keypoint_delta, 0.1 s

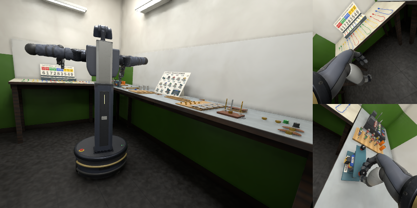R -506 93 2059, -1 100 1, -42 -1 91, 17, tips 14 30 124, 24 63 125, 6 62 125, -10 43 56, -22 42 50. L -1063 -2 1671, 0 100 0, 54 0 -84, 42, tips 15 -18 125, 24 -75 125, 6 -76 125, -10 -40 66, -21 -39 59. Base. Camera 1025, 2 19 98, 100 -8 0

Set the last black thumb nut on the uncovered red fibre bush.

R500501501484500511516500489t502513497i499493498m500493497r500500500l501500500 L500500501497500503502500496t500500500i500500500m500500500l500500500 B500500500
